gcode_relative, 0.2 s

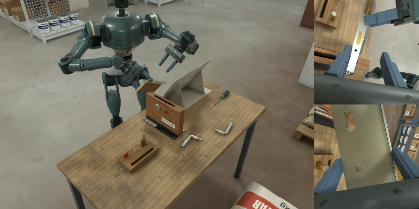R 551 -31 341, 57 58 -59, 21 59 78, 85. L 532 88 420, 6 -70 -71, -87 -39 31, 50. Base. Camera 1712 -432 1131, -74 30 -60, 38 93 0

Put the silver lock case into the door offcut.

T1 G91 G1 X-2.7 Y9.9 Z15.3 A-4.6 B-5.6 C8.0 S75.1
